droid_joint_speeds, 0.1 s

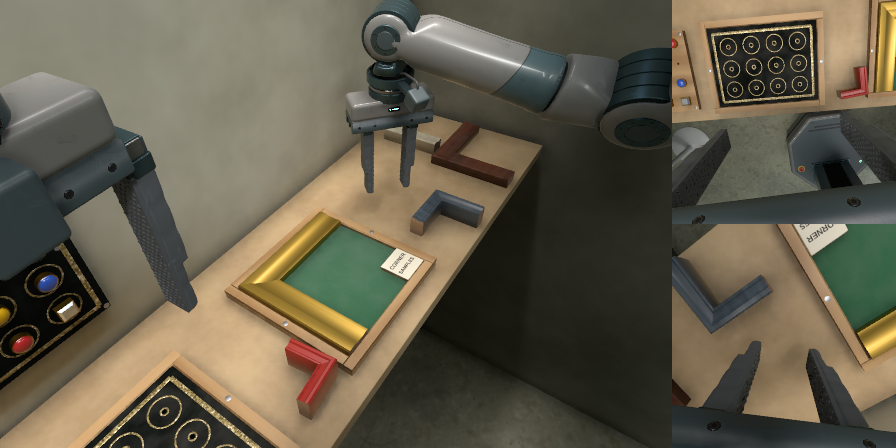R joints 30 20 -19 82 27 -105 60, 632 -307 68, 0 0 -100, 71 70 0, 53. L joints 80 46 -83 112 -96 93 -115, 563 230 301, 0 0 -100, 0 -100 0, 128. Torso joints 945. Base. Camera 342 271 553, 43 -61 -67, -84 -54 -5

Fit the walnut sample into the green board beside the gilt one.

[-0.11, 0.46, -0.04, 0.09, 0.40, 0.13, -0.74, 0.58, 0.00, 0.00, 0.00, 0.00, 0.00, 0.00, 0.00, 0.00, -0.002, 0.000, 0.000, 0.00]
